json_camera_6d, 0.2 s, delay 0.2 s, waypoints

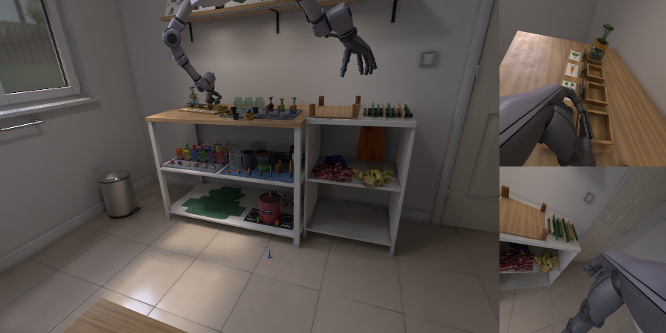R 414 -373 1067, 6 93 37, 89 -22 41, 96, tips 15 -12 123, 26 105 124, 5 106 125, -16 106 122, -40 102 103. L -231 -458 1874, 58 36 73, 81 -28 -51, 27, tips 15 -18 109, 23 -75 110, 5 -45 64, -12 -42 58, -28 -39 52. Base. Camera 1206, -6 -93 -37
{"right": {"position": [0.414, -0.373, 1.067], "rotation": [-0.456, -0.309, 0.834, 0.888, -0.216, 0.405], "gripper": 0.096, "thumb": [0.015, -0.012, 0.123], "index": [0.026, 0.105, 0.124], "middle": [0.005, 0.106, 0.125], "ring": [-0.016, 0.106, 0.122], "little": [-0.040, 0.102, 0.103]}, "left": {"position": [-0.231, -0.458, 1.874], "rotation": [-0.019, -0.889, 0.457, 0.814, -0.279, -0.509], "gripper": 0.027, "thumb": [0.015, -0.018, 0.109], "index": [0.023, -0.075, 0.110], "middle": [0.005, -0.045, 0.064], "ring": [-0.012, -0.042, 0.058], "little": [-0.028, -0.039, 0.052]}, "base": [0.000, 0.000, 0.000]}

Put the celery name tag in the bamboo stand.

{"right": {"position": [0.414, -0.373, 1.067], "rotation": [-0.456, -0.309, 0.835, 0.888, -0.216, 0.405], "gripper": 0.096, "thumb": [0.015, -0.012, 0.123], "index": [0.026, 0.105, 0.124], "middle": [0.005, 0.106, 0.125], "ring": [-0.016, 0.106, 0.122], "little": [-0.040, 0.102, 0.103]}, "left": {"position": [-0.243, -0.442, 1.891], "rotation": [0.216, -0.891, 0.398, 0.813, -0.062, -0.578], "gripper": 0.013, "thumb": [0.016, -0.022, 0.108], "index": [0.024, -0.071, 0.109], "middle": [0.005, -0.045, 0.064], "ring": [-0.011, -0.041, 0.059], "little": [-0.027, -0.040, 0.052]}, "base": [0.000, 0.000, 0.000]}
